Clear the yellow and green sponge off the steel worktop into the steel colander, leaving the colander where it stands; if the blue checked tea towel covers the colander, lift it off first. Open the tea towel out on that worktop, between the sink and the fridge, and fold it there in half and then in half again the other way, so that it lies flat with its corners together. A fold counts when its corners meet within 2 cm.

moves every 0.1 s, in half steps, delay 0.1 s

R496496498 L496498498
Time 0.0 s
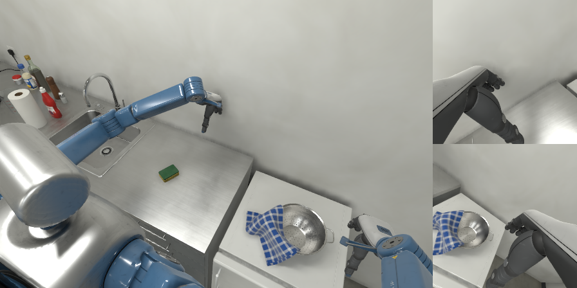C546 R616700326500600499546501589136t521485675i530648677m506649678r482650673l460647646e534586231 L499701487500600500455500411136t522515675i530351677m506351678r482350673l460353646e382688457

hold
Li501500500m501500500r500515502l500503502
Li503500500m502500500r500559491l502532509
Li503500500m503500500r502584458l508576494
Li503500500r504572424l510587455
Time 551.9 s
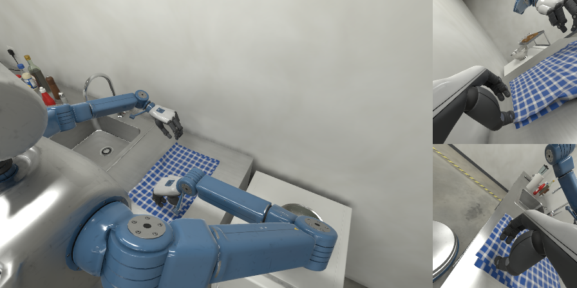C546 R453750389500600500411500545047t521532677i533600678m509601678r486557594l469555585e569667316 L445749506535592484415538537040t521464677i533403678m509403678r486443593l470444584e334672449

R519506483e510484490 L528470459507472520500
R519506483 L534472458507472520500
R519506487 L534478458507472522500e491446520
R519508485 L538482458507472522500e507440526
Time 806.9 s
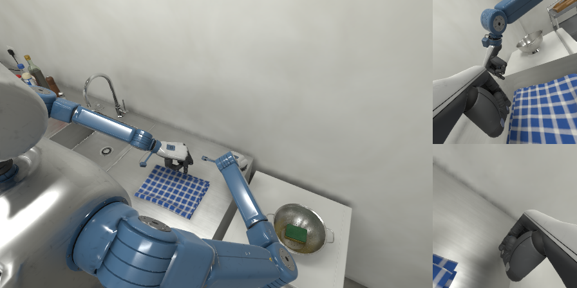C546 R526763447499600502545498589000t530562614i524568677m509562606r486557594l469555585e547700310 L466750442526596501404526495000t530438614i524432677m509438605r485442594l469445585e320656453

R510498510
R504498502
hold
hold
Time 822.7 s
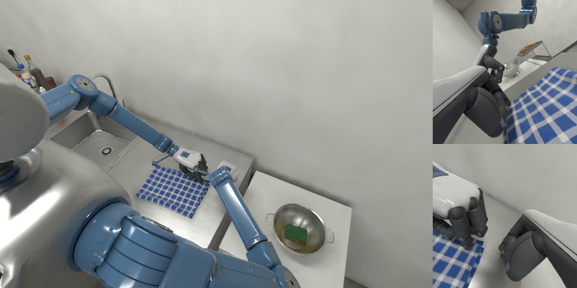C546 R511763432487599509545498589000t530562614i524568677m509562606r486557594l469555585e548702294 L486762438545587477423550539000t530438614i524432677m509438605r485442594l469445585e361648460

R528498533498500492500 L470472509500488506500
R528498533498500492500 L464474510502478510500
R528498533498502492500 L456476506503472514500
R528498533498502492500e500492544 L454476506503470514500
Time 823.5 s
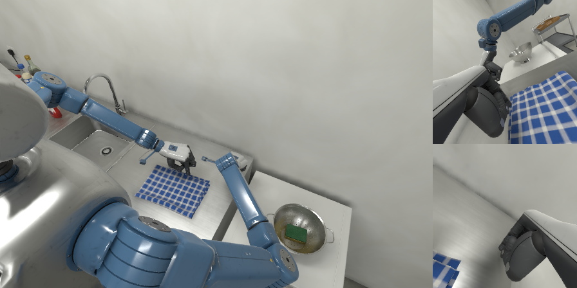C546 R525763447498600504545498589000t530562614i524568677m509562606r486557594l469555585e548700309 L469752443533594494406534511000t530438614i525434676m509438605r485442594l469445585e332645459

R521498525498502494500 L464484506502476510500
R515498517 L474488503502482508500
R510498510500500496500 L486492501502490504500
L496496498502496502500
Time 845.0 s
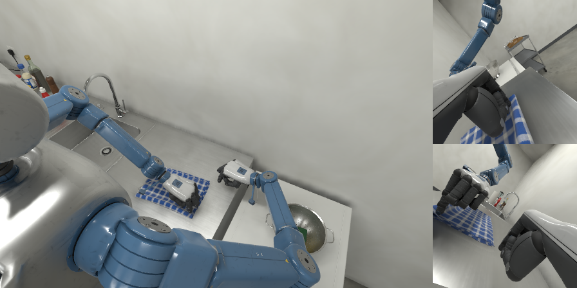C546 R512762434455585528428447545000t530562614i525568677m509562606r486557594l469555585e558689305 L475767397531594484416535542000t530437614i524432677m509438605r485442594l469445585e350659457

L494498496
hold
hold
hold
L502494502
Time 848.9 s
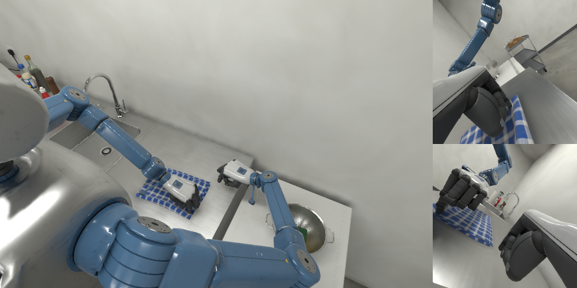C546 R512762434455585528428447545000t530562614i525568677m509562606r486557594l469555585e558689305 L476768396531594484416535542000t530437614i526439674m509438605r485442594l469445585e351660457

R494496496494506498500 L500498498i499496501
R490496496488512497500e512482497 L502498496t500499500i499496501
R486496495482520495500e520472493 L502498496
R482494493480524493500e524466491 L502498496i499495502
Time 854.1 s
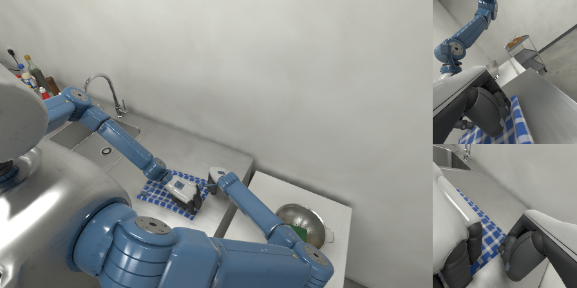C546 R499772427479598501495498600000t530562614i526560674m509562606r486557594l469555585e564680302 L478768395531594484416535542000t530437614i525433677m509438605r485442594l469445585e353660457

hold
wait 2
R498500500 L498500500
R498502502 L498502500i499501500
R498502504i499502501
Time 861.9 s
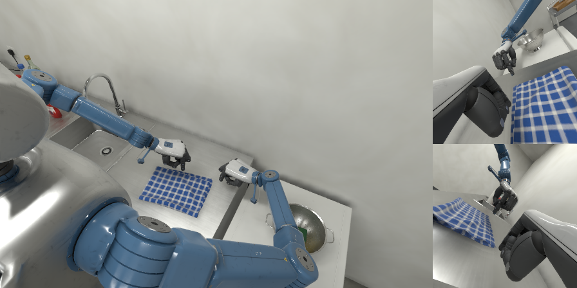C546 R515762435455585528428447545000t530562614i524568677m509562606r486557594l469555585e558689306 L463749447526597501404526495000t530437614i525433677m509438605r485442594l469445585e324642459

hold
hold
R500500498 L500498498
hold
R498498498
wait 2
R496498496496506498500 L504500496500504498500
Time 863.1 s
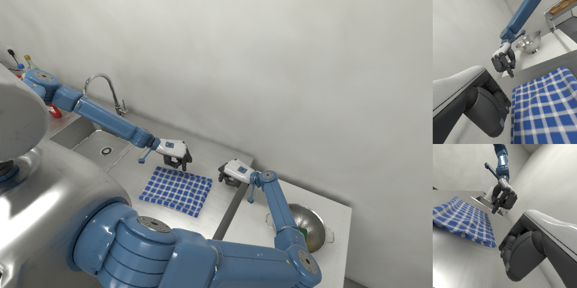C546 R513762434459587526433452556000t530562614i524568677m509562606r486557594l469555585e560686301 L466751447529596498404529502000t530437614i525433677m509438605r485442594l469445585e329642459

R483494489482530497500 L530510495497522488500
R484494491482532497500 L532510494497522488500
R484496491482530497500 L532512496498520490500
R486494491484528497500 L530508499500520490500
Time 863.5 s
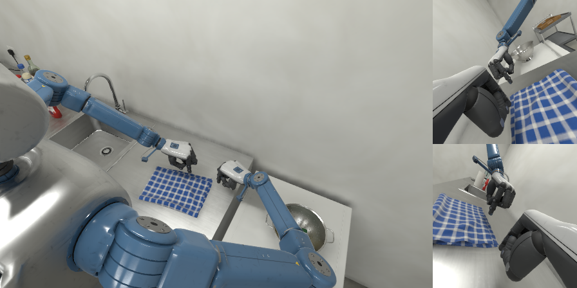C546 R511763432465591521444462574000t530562614i524568677m509562606r486557594l469555585e565680298 L473753446535593492408536515000t530437614i525433677m509438605r485442594l469445585e335644460

R486494491484526497500 L528508497500520490500
R486494491486522497500 L524508497498516492500
R488494493488520499500e522446533 L518506497498512494500e532520496
R486496493490516498500e513462527 L516504497500510494500e528520497
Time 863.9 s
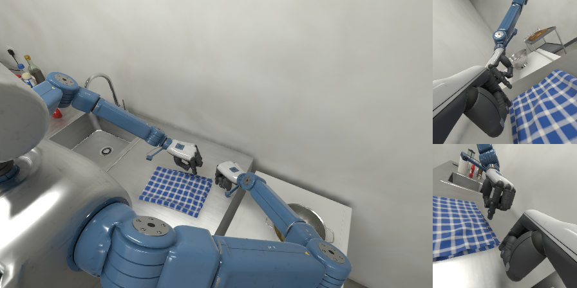C546 R509762430472595516459473587000t530562614i524568677m509562606r486557594l469555585e571668301 L480755445539591486413542527000t530437614i525433677m509438605r485442594l469445585e344646461

R486496495490516498500 L514504497500510494500e530518497
R486496493486518499500 L514504495498512494500
R486496491484522497500 L514504495498510494500
R486498493484524497500 L514506495500508496500
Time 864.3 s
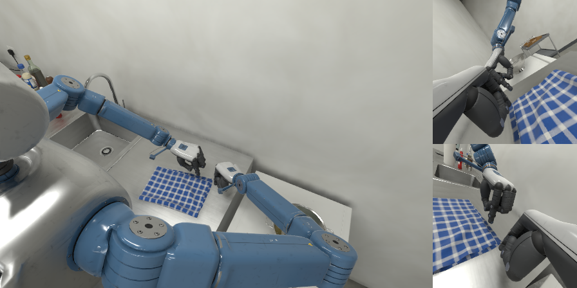C546 R507762429474596510473483595000t530562614i524568677m509562606r486557594l469555585e572665302 L484756444542589481418546535000t530437614i525433677m509438605r485442594l469445585e350650460

R484500493482528497500 L514508493500506496500
R484500493484530497500 L516508491
R484504491488532497500 L514510491
R481506487492534496500 L514508491500502498500
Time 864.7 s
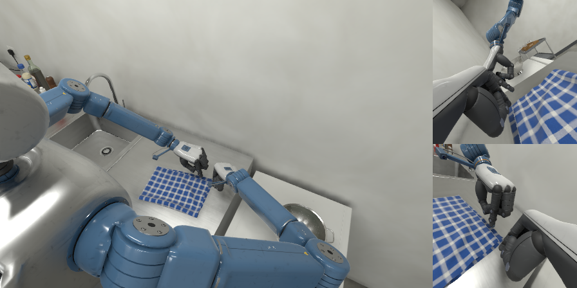C546 R505763427477597504490494599000t530562614i524568677m509562606r486557594l469555585e570671300 L487758443543588479421548538000t530437614i525433677m509438605r485442594l469445585e353652459

R481508485496536498500 L514508489
R479510485498536498500 L516508489
R479514485500536498500 L516510489500500498500
R479514487500536498500 L514510489
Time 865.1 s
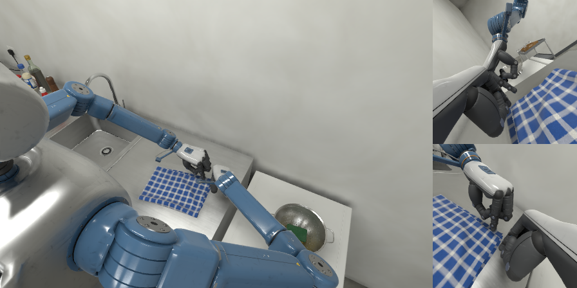C546 R502764425479598506516498599000t530562614i524568677m509562606r486557594l469555585e564681296 L491760441543588478421548538000t530437614i525433677m509438605r485442594l469445585e357655458

R481514487500534500500 L514510489500502498500
R483512489500528500500 L514508491500502498500
R488510491500520498500e478528505 L512508491
R490504494500512498500 L508506492500500498500
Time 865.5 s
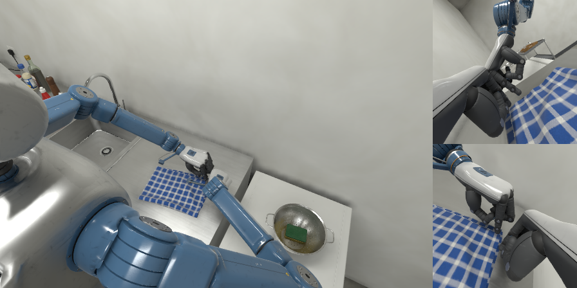C546 R499767423481598511540497592000t530562614i524568677m509562606r486557594l469555585e557692293 L494763440544587478422550539000t530437614i525433677m509438605r485442594l469445585e360658457

hold
hold
R498500498 L498496500
hold
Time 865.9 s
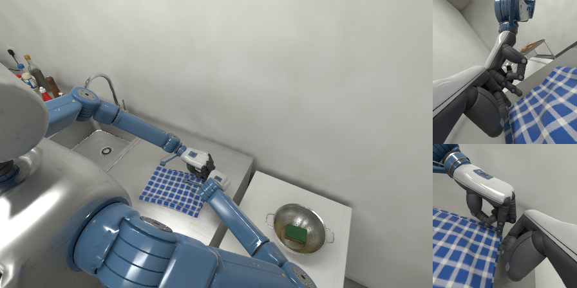C546 R498768422482598512545497589000t530562614i524568677m509562606r486557594l469555585e555694293 L496764439545587477423550539000t530437614i525433677m509438605r485442594l469445585e361660456

hold
R498506498 L500504498
R496514498 L500508496
R496518498 L502512496
R498516498 L502510496
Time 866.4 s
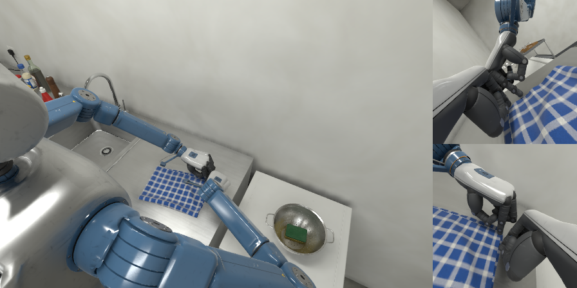C546 R498770422482598512545497589000t530562614i524568677m509562606r486557594l469555585e555695293 L496765438545587477423550539000t530437614i525433677m509438605r485442594l469445585e362661456

L500508496
L498506496
Ri500502501 L498506498
L498506500
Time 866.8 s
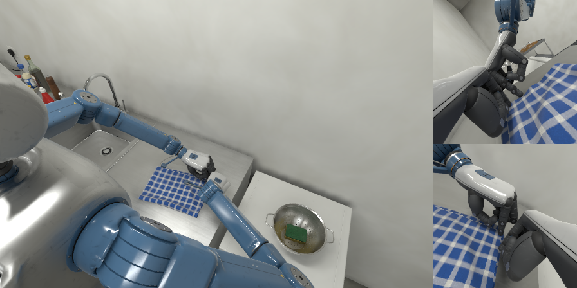C546 R498771422482598512545497589000t530562614i525567676m509562606r486557594l469555585e554695293 L497768438545587477423550539000t530437614i525433677m509438605r485442594l469445585e363663455

L498502502
L500500504
L500500506
Ri499503501 L500500506
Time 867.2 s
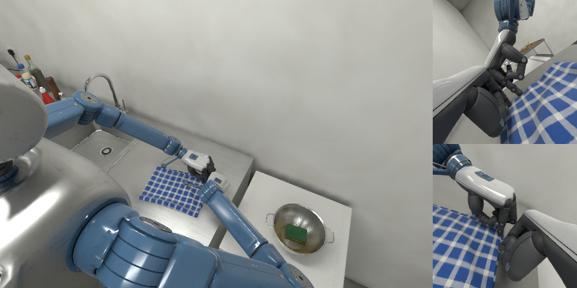C546 R498771422482598512545497589000t530562614i525567677m509562606r486557594l469555585e554695293 L497768438545586477423550539000t530437614i525433677m509438605r485442594l469445585e363663455

L500500508
L500498508i499498501
L500498508
Ri499503501 L500500508
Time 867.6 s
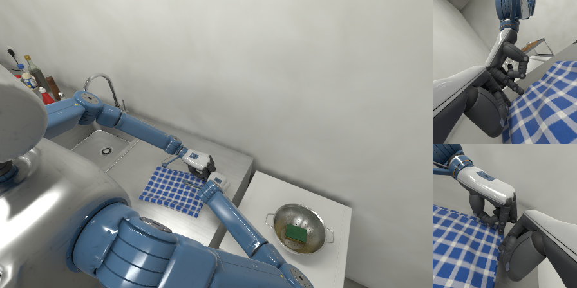C546 R498771422482598512545497589000t530562614i525567677m509562606r486557594l469555585e554695293 L497768440545586477423550539000t530437614i525432677m509438605r485442594l469445585e364663455

Ri499504501
hold
hold
Li500501500
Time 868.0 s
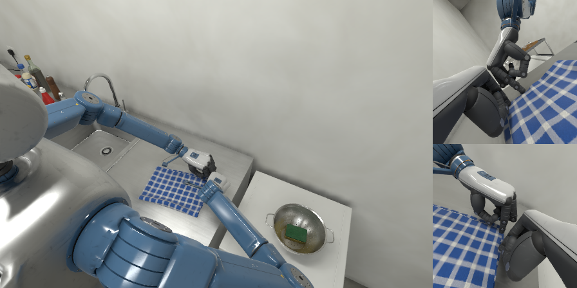C546 R498771422482598512545497589000t530562614i525566676m509562606r486557594l469555585e554695293 L498768441545587477423550539000t530437614i524431677m509438605r485442594l469445585e365663455

Ri499506502 L498498500
L498498502
L500498504i500501500
L500498504i500501500
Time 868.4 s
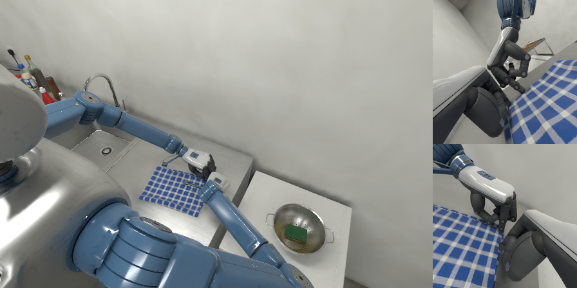C546 R498771422482598512545497589000t530562614i524568677m509562606r486557594l469555585e554695293 L498768441545586477423550539000t530437614i524432677m509438605r485442594l469445585e365663455

L500500504
L500500504
L500498504
L498498506
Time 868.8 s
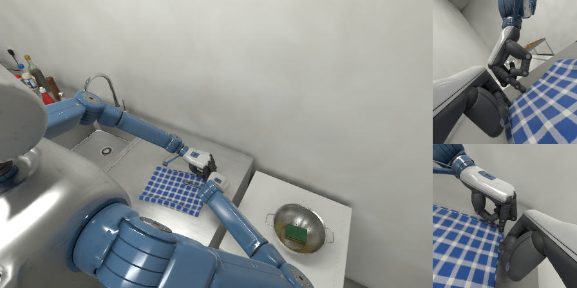C546 R498771422482598512545497589000t530562614i524568677m509562606r486557594l469555585e554695293 L498768442545586477423550539000t530437614i525433676m509438605r485442594l469445585e366663455

L498500504
hold
Li499498500
Ri499504501
Li499498501
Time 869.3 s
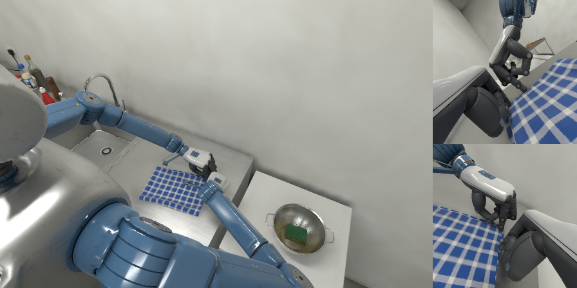C546 R498771422482598512545497589000t530562614i524568677m509562606r486557594l469555585e554695293 L498768443545587477423550539000t530437614i525434676m509438605r485442594l469445585e366663455

L498494498i499496501
L498488498i499497501
Ri499503501 L498482500
L496480500i500501500
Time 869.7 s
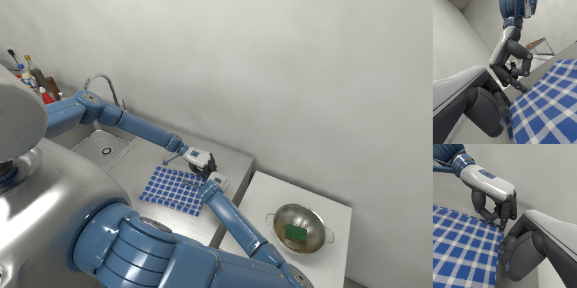C546 R498771422482598512545497589000t530562614i524568677m509562606r486557594l469555585e554695293 L498767443545587477423550539000t530437614i524430677m509438605r485442594l469445585e365662455

R498500496i499503501 L488474503
R498494496 L478466505
R504484500 L470462509
R510474504 L464464508500496502500
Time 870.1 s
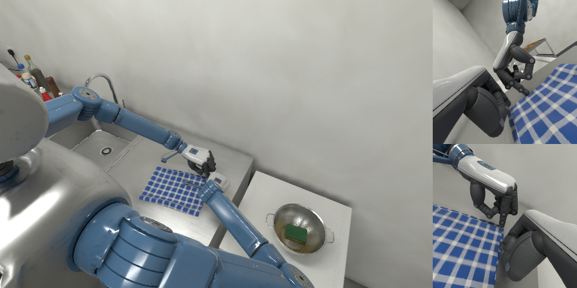C546 R498771422482598512545497589000t530562614i524570677m509562606r486557594l469555585e554695292 L496762444545587478423550539000t530437614i524431677m509438605r485442594l469445585e362658457

R520468507i500498499 L458470506500488506500
R528466509i500497499 L452476506501478512500
R527470511502494500500 L446480507503472514500
R516482509508484500500i500498499 L442478507503470514500
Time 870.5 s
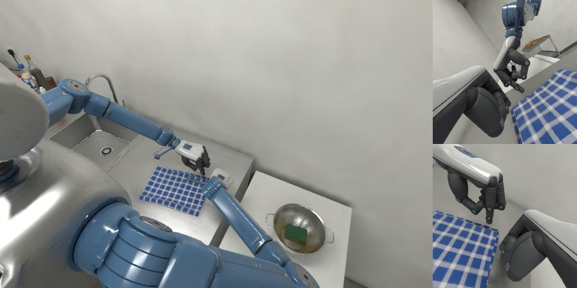C546 R502765423482598512545497589000t530562614i524569677m509562606r486557594l469555585e557691293 L488756446542589482417546532000t530437614i524431677m509438605r485442594l469445585e351651460

R510494506512474497500i500499500e522470493 L440478505503470516500
R508496504514468497500e524466493 L442478507503470516500
R510496508516468499500i500499500e524466493 L444480507503472516500
R508498508516468499500i500499500 L448484506505472514500
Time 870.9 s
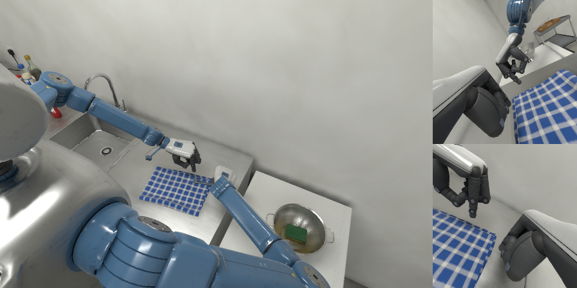C546 R505763426482597516529490595000t530562614i524568677m509562606r486557594l469555585e562685291 L475752448535593493407536512000t530437614i524431677m509438605r485442594l469445585e336644460

R510498508516466499500 L458484506505476512500
R508498508516466499500i500501500 L468490502502484510500
R510498508516466499500 L482492501500492506500
R508498510516466501500
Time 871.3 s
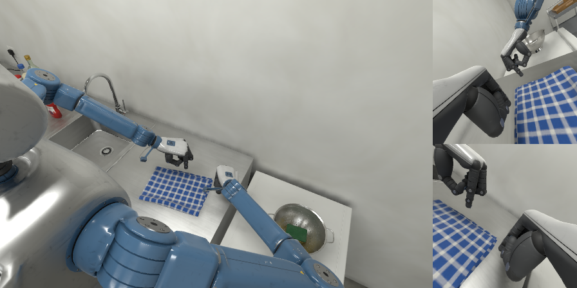C546 R507763428478595521505480598000t530562614i525566676m509562606r486557594l469555585e567677290 L466750450527596501404527496000t530437614i524431677m509438605r485442594l469445585e327641459

R510498508514470501500
R508498506512476499500i499502501
R504498506510478500500 L498498498
R502498506508480500500i500503501 L496498498
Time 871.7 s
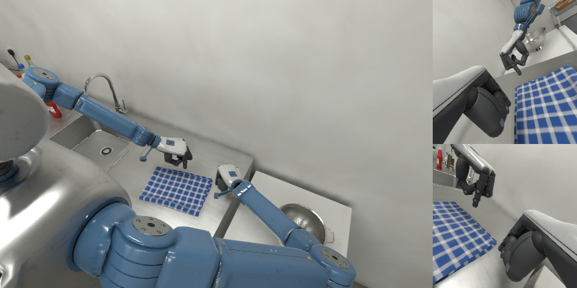C546 R509763430473593526481469593000t530562614i525566676m509562606r486557594l469555585e573664299 L465749450526597501404526495000t530437614i524431677m509438605r485442594l469445585e327640460

R504496506508480500500
R504498504508478500500
R508496506510476500500
R508498506512472499500
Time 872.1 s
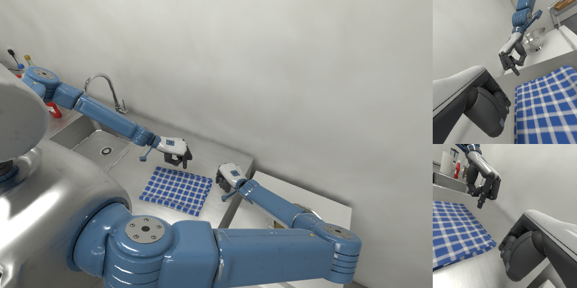C546 R511762432469591528467462587000t530562614i525568677m509562606r486557594l469555585e576651311 L465749450526597501404526495000t530437614i524431677m509438605r485442594l469445585e327639460

R508500508512468497500e494458576
R508500510512466497500e488470577
R506498510512466497500
R506498510512466499500
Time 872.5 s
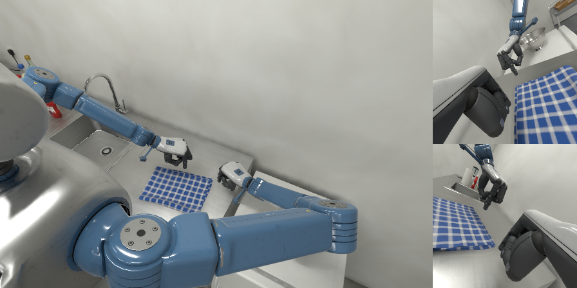C546 R513762434464589530451455575000t530562614i525568677m509562606r486557594l469555585e575645321 L465749450526597501404526495000t530437614i524431677m509438605r485442594l469445585e327639460

R506498510512466499500
R508500510512468497500e477512555
R506500508512470497500e478522541
R504500504508478498500
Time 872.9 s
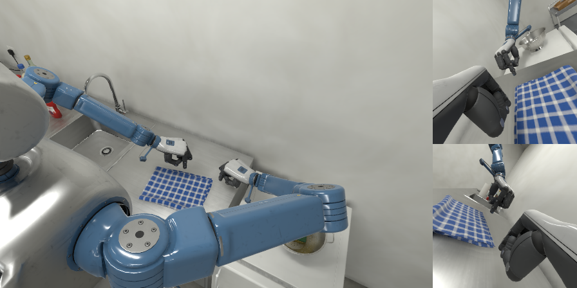C546 R515762436458586529434449556000t530562614i525568677m509562606r486557594l469555585e572644331 L465749450526597501404526495000t530437614i524431677m509438605r485442594l469445585e327639460

R502500502504486500500
R500496502502494500500
hold
R496498498500500500500
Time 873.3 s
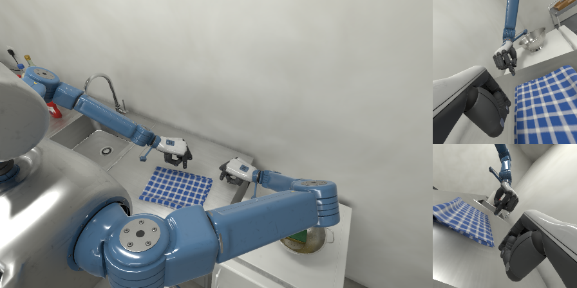C546 R516762437455585528428447545000t530562614i525568677m509562606r486557594l469555585e570646335 L465749450526597501404526495000t530437614i524431677m509438605r485442594l469445585e327640460

hold
L500498498
R494498494496506498500 L506500496500504498500
R489496488492512498500 L514504495500508496500
R487494481488520499500 L522506493500514494500
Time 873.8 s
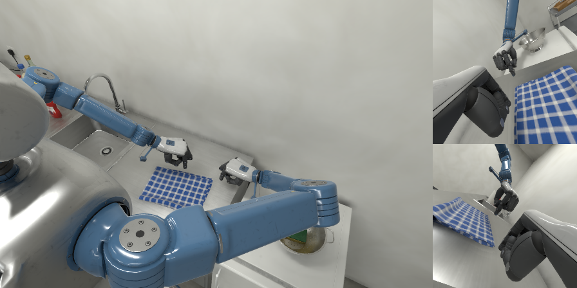C546 R515762437456585528429448547000t530562614i525568677m509562606r486557594l469555585e570646335 L465750450527596501404527496000t530437614i524431677m509438605r485442594l469445585e327640460

R485494477484526497500 L528508491498518490500
R481494473482530497500 L532508490498522490500
R481494473482530497500 L532510490498522490500
R481496471480530497500 L534510492497522488500
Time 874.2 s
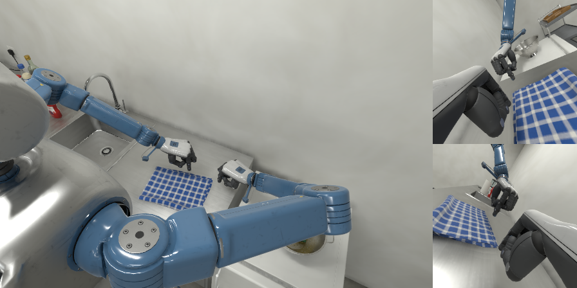C546 R513762433462589525438456564000t530562614i525568677m509562606r486557594l469555585e574642327 L471752448532595496406532508000t530437614i524431677m509438605r485442594l469445585e333642460

R479496473480530497500 L534512492497522488500
R479494475482530497500 L534510492497522488500
R479494475482528497500 L534510490498520490500
R479496473482528497500 L534510490498520490500
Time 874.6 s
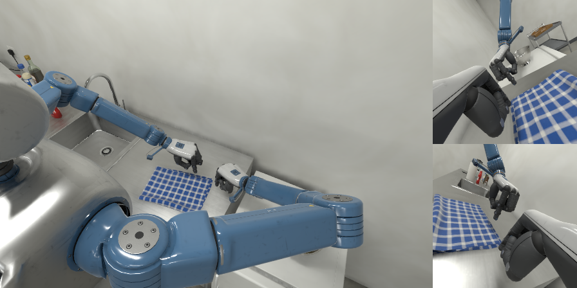C546 R509762427469593519454468583000t530562614i525568677m509562606r486557594l469555585e577640319 L480754447538592488411540523000t530437614i524431677m509438605r485442594l469445585e343645461

R479496473482530497500 L532510490500520490500
R481496473480530497500 L526508491500516490500
R481496475480530495500 L520508493498512494500
R479496475482530495500 L516508493498508496500
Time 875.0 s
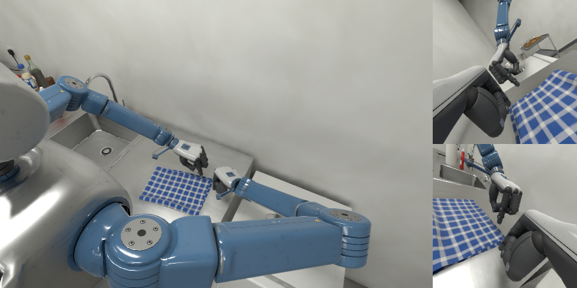C546 R506762421474596511473482595000t530562614i525568677m509562606r486557594l469555585e578644310 L487756445542589482418546535000t530437614i524431677m509438605r485442594l469445585e352650460

R477500475482530497500 L516508491
R477504475486530499500 L516510489500500498500
R477506475492532498500 L516510489500500498500
R477510473496534498500 L516510491
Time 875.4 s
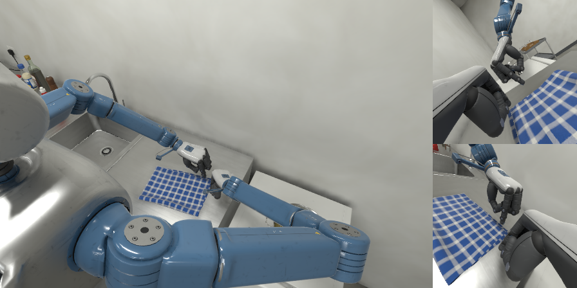C546 R502762415478598503495496600000t530562614i525568677m509562606r486557594l469555585e577652305 L491759443543588479421548538000t530437614i524431677m509438605r485442594l469445585e357653459

R477510473500534498500 L516508489500502498500
R477514473500536500500 L516510489
R477514473500536500500e480548493 L516510489500500498500
R475514475500534498500e480544501 L516510489500500498500
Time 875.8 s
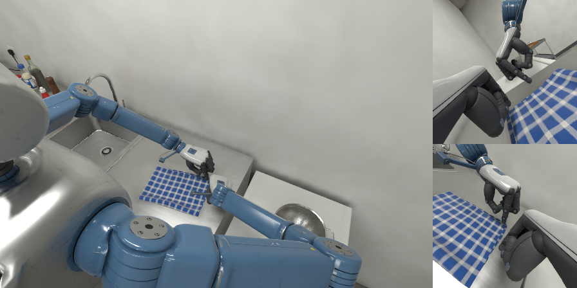C546 R498764410480598507521498598000t530562614i525568677m509562606r486557594l469555585e574663298 L495761441543587478422549539000t530437614i524431677m509438605r485442594l469445585e361656458

R477512479502530498500e480542505 L514510491500502498500
R481510485500522498500e484534505 L514510491
R487506489500514500500e488522505 L512508491500500498500
R492502494500508500500 L506502496500500498500
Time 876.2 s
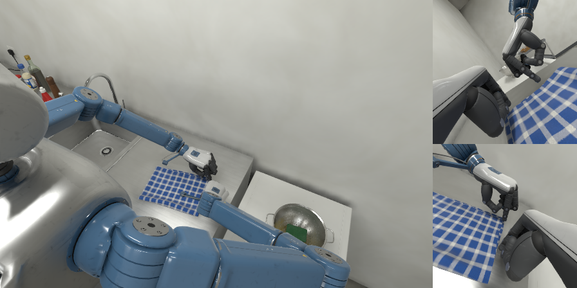C546 R495767405482598511542497591000t530562614i525568677m509562606r486557594l469555585e570671297 L499764439544587477423550539000t530437614i524431677m509438605r485442594l469445585e365659456

hold
hold
L496498498
hold
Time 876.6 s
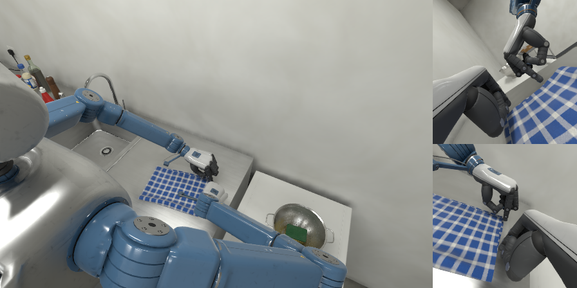C546 R494767405482598512546497589000t530562614i525568677m509562606r486557594l469555585e569673297 L500764439545586477423550539000t530437614i524431677m509438605r485442594l469445585e366660456

hold
hold
L496496498
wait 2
R496498500 L498500500
R496504502 L498510500
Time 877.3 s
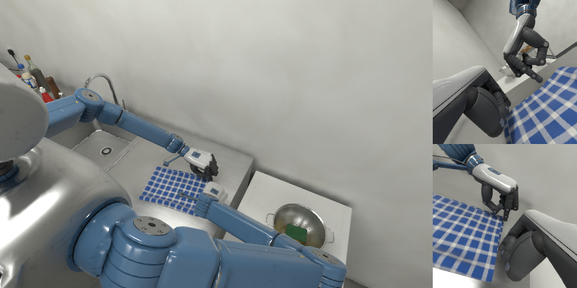C546 R494767405482598512546497589000t530562614i525568677m509562606r486557594l469555585e569673297 L500764438545586477423550539000t530437614i524431677m509438605r485442594l469445585e365660456

R494510502 L498520498
R494512502 L498520496
R494510502 L498514498
R496506502 L498506498
